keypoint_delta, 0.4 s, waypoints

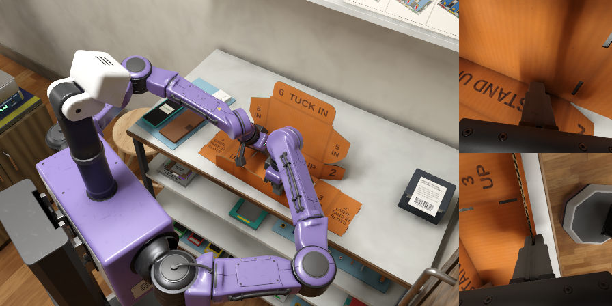R 143 1068 747, 0 100 1, -59 1 -81, 2. L 129 1103 915, 52 84 17, -71 32 62, 0. Base. Camera 1131, 0 77 64, 100 0 0

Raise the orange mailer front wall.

R501501501495500495501500502 L430507523524492457520484459 B500500500
